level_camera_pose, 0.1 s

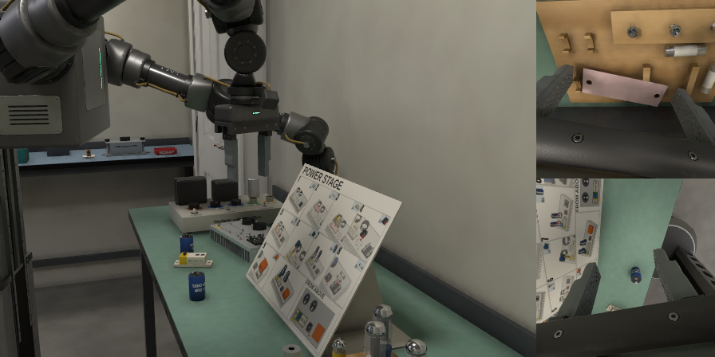R -37 186 1003, 0 100 0, -75 0 -66, 60. L 162 456 1509, 14 99 1, -6 0 100, 110. Base. Camera 490, 0 19 98, 100 1 0
R491546501500600500425500434060 L541614627514599501494500600110 B500500500

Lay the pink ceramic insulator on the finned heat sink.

L541616627514599501493500600110
